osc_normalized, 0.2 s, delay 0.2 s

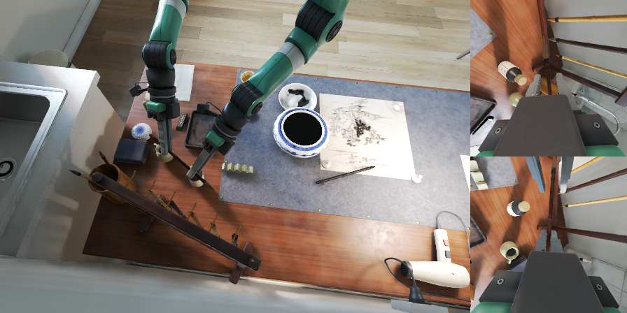R 372 -93 215, 61 20 -76, 79 -14 59, 8. L 397 5 204, 65 -34 -68, 70 -9 71, 32. Base. Camera 592 190 868, -38 -14 -91, -37 93 1

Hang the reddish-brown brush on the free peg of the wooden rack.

[0.075, 0.017, 0.089, -0.282, -0.107, 0.263, 1.00, -0.069, 0.039, 0.076, 0.000, 0.000, 0.000, 0.20, 0.000, 0.000, 0.000]
